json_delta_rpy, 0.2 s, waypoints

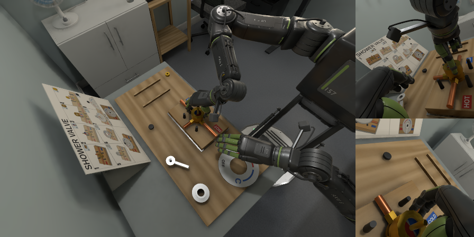R 465 -314 94, 0 1 -100, 45 -89 -1, 49, tips 16 14 124, 24 78 125, 5 78 125, -10 43 56, -22 41 51. L 463 -114 148, 8 -44 -89, -56 72 -41, 96, tips 15 12 123, 21 -106 124, 4 -106 125, -13 -107 122, -28 -104 102. Camera 707 -54 720, -22 -41 -88, -81 58 -7

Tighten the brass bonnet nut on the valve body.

{"right": {"position": {"x": -0.4, "y": 0.6, "z": 0.6}, "rotation": {"roll": -0.5, "pitch": 0.1, "yaw": -22.5}, "grip": 0.36, "thumb": {"thumb_x": 0.0, "thumb_y": 20.0, "thumb_z": -3.0}, "index": {"index_x": -1.1, "index_y": -12.9, "index_z": -1.9}, "middle": {"middle_x": 1.0, "middle_y": -10.0, "middle_z": -2.0}, "ring": {"ring_x": -0.1, "ring_y": 0.3, "ring_z": -0.2}, "little": {"little_x": 0.4, "little_y": 0.0, "little_z": 0.0}}, "left": {"position": {"x": -0.2, "y": -0.2, "z": 0.5}}}
